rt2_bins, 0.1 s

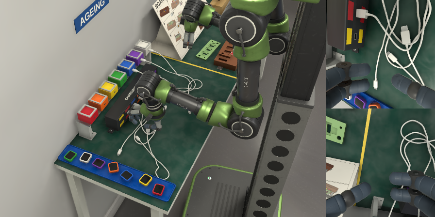R 338 -288 157, 8 1 -100, -15 99 0, 23, tips 0 -21 129, 12 19 130, -12 19 130. L 412 172 96, 47 -10 -88, -88 7 -47, 26, tips 0 22 130, 12 -21 131, -12 -21 131. Base. Camera 36 1174 1292, 19 -67 -72, -96 -27 0

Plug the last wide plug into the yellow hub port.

0 128 128 128 128 128 128 209 128 128 128 128 128 128 128 128 128 128 126 127 143 131 97 202 128 128 128 128 128 128 128 128 128 128 128 128
